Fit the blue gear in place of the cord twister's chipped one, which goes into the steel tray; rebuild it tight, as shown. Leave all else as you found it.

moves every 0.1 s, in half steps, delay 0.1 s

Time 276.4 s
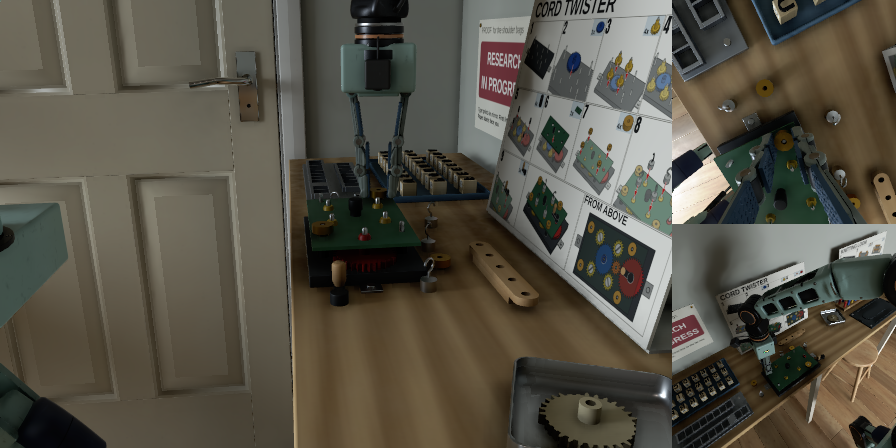C518 R511550453500600500599500489022e446443408

hold
R500500500500506500500
R500500500500542500500
R500500500500584500500
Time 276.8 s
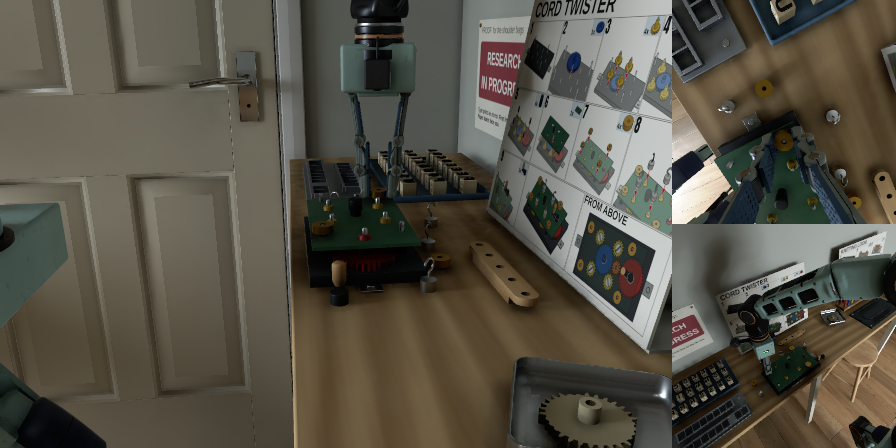C518 R511550453500600500599500483022e446443408

R500500500498604500500
R502500500498608500500
R502500500500608500500
R502500500500606500500
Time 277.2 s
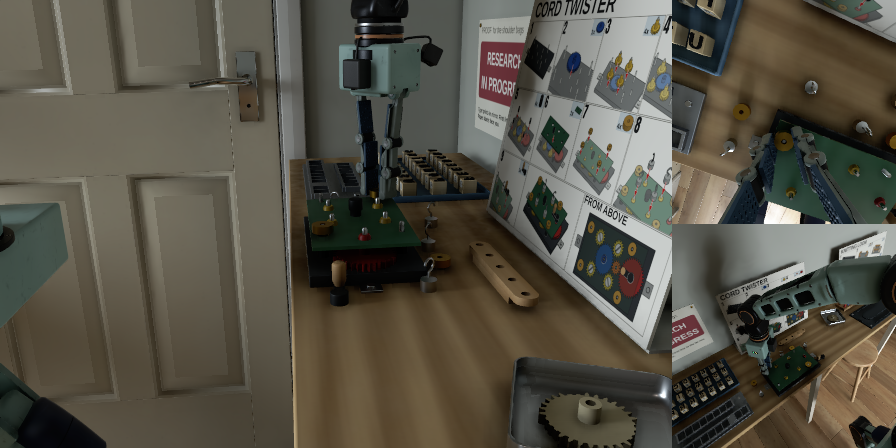C518 R511550453500600500558500419022e443442413

R502500500500610500500
R502500500500608500500
R502500500500608502500
R502500502500604502500
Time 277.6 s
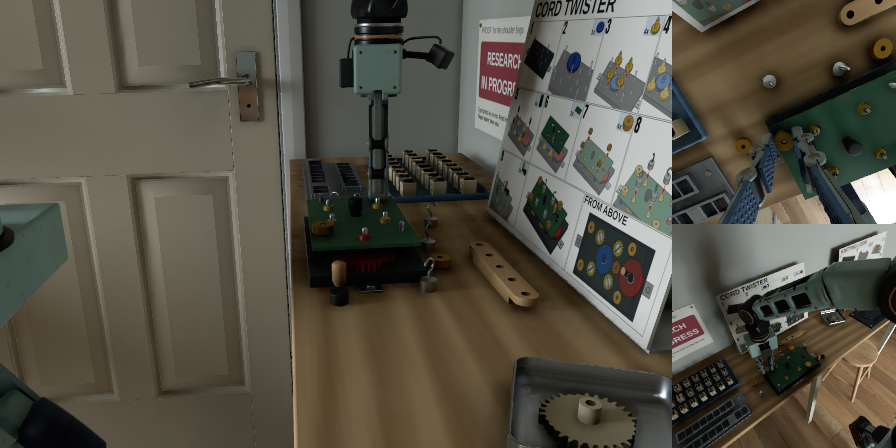C518 R511550453500600500480500402022e441442418

R502500502498582500500
R502500502498550500500
R502500500500538500500
R502500500500534500500
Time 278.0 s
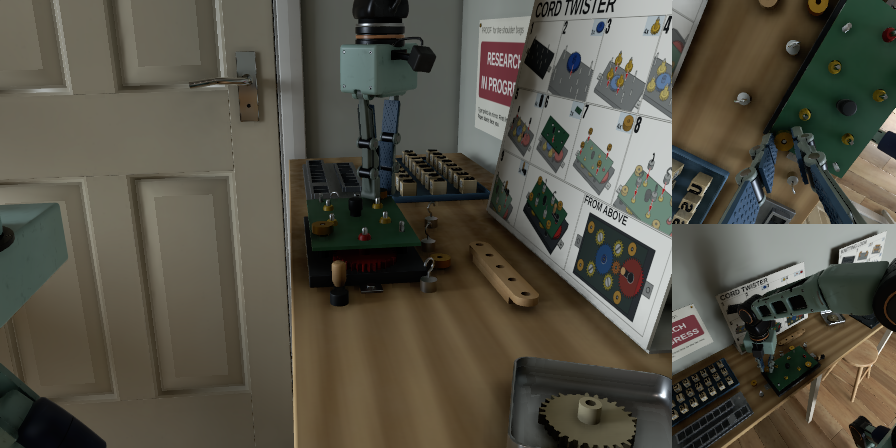C518 R511550453499600500432500426022e439442421

R502500502500534500500
R502500502500534500500
R502500502500534500500
R502500502500534500500
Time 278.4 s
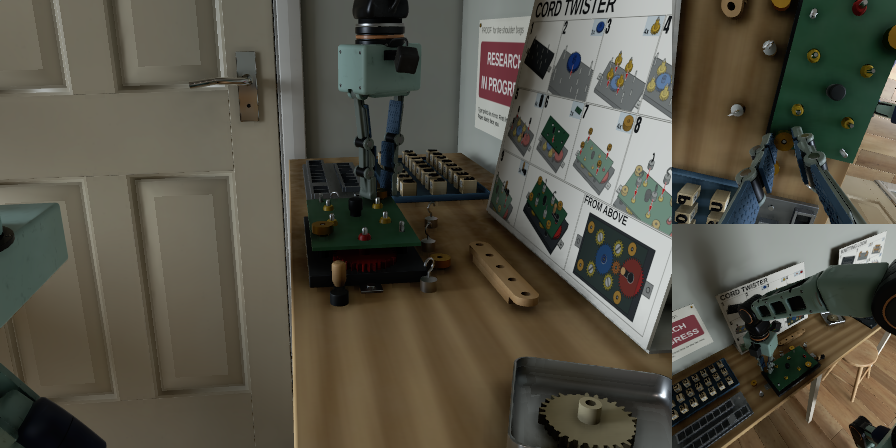C518 R511550453499600500416500446022e439442423

R502500502498536500500
R502500502498534500500
R502500502500534500500
R502500500500534500500
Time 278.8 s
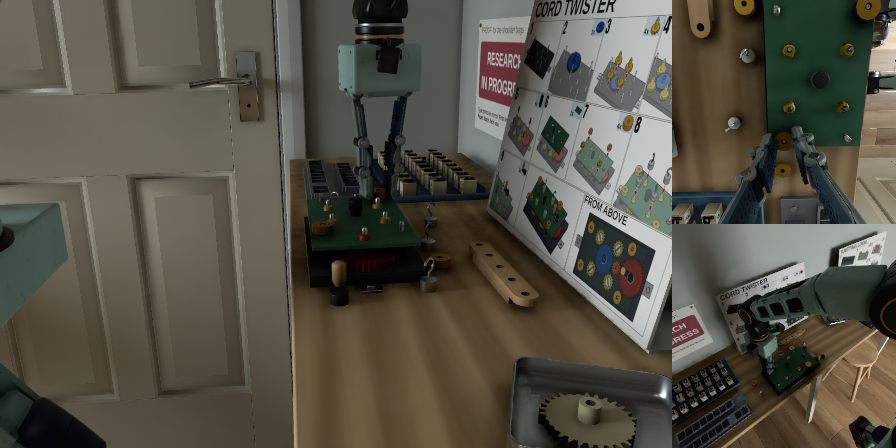C518 R511550453499600500404499471022e438442425

R502500502500534500500
R502500502500534500500
R502500502500534500500
R502500502500534500500
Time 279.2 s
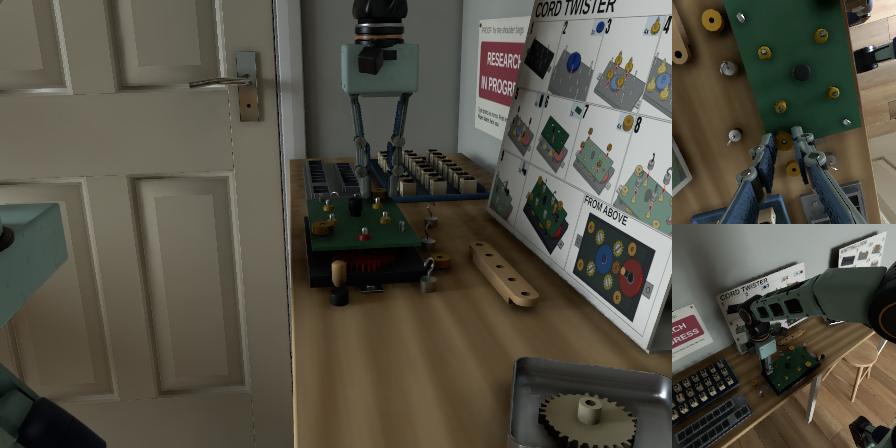C518 R511551453500600500400500497022e437442426

R502500502500534500500
R502500502500534500500
R502500502500534500500
R502500502500534500500
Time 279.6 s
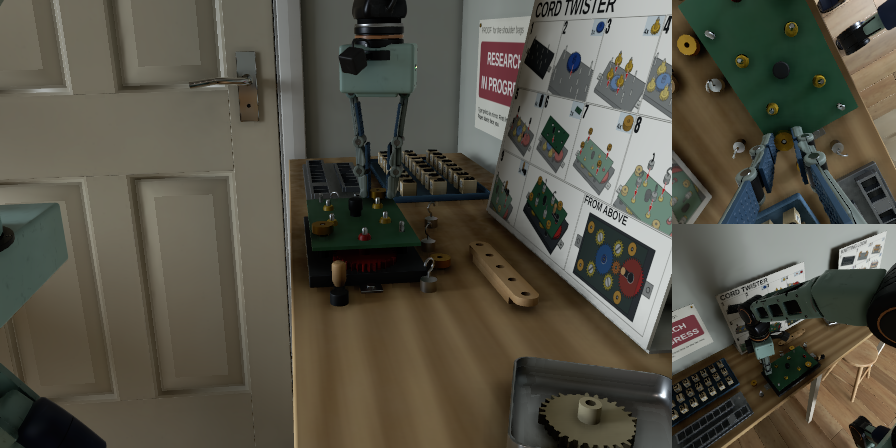C518 R511551453500600500403500523022e436442428

R502500502500536500500
R502500502500534500500
R502500502500534500500
R504500502500534500500
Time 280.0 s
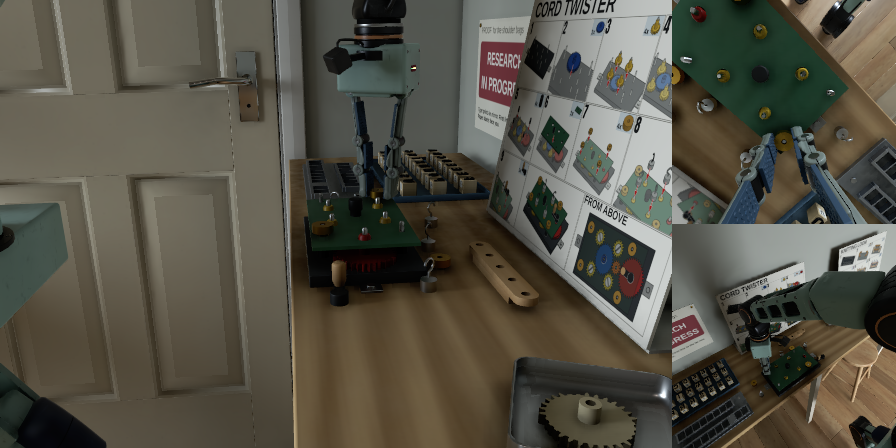C518 R511551453500600500412500548022e435442429

R504500502500534500500
R504500502500534500500
R504500502500534500500
R504500502500534500500
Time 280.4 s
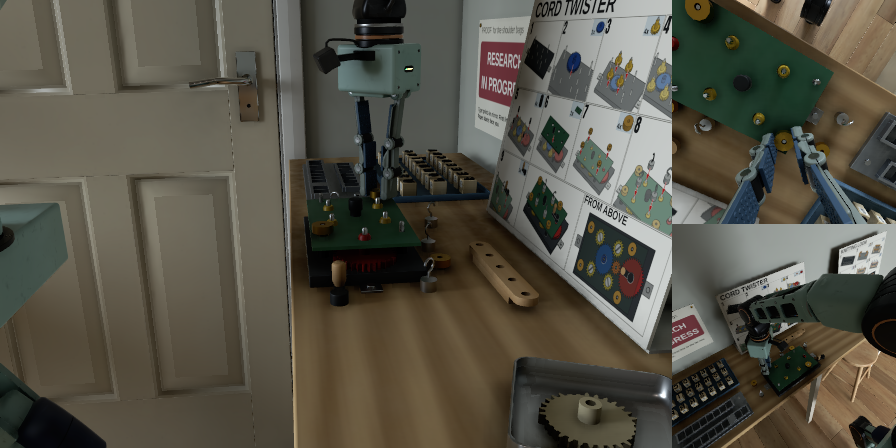C518 R511551453500600500428500569022e435443431

R504500502500522500500
hold
hold
R500500500500500500500
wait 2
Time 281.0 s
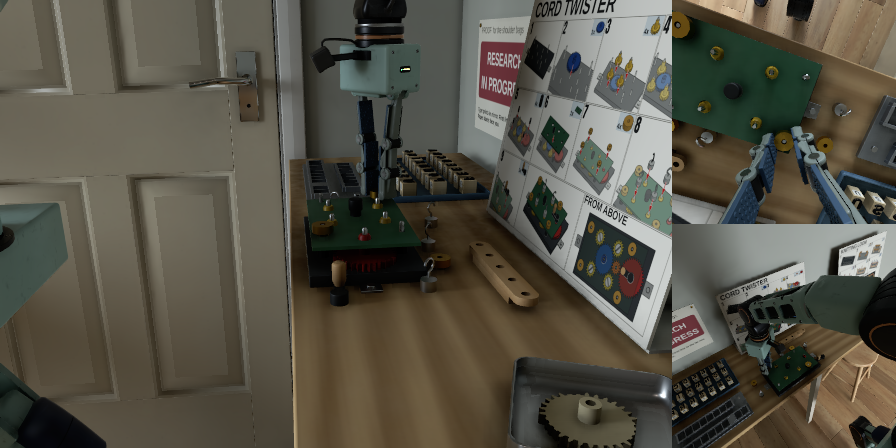C518 R511551453499600500438500579022e435443432

hold
R500500500500500500511
hold
hold
hold
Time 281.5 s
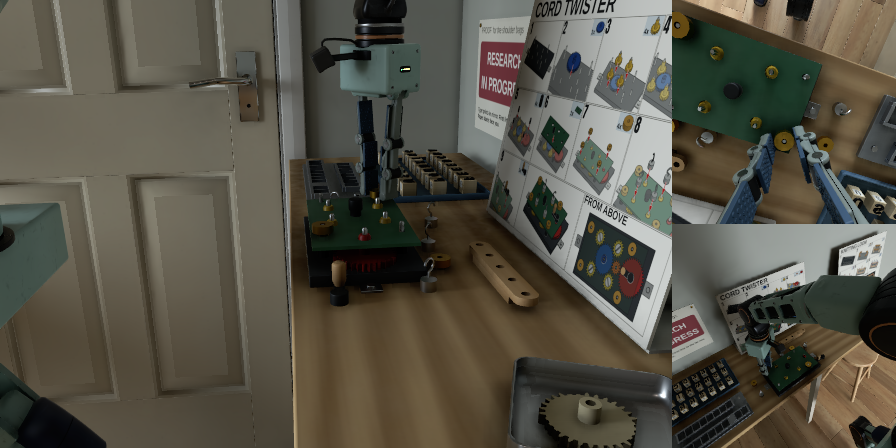C518 R511551453500600500438500579032e435443432

R500500500500498500500
R502500500500468498500
R502500500502426498500
R500500500502402500500
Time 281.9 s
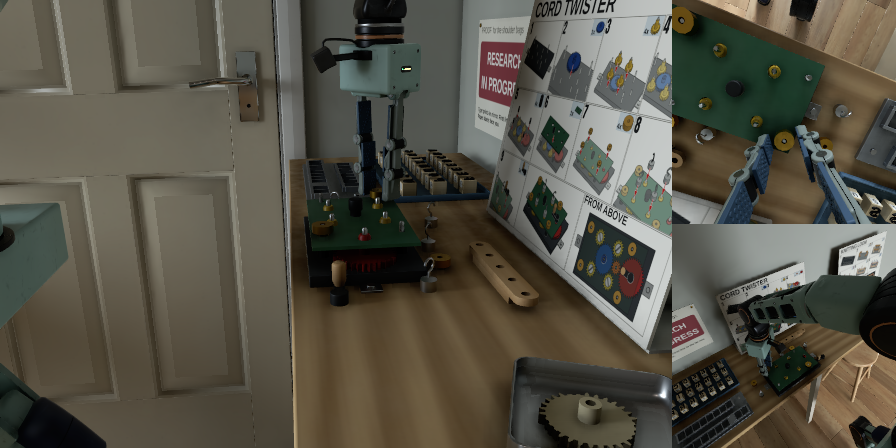C518 R511551454500600500431500572033e435443432

R500500500500398500500
R500500500500396500500
R500500500500396500500
R500500500500398500500
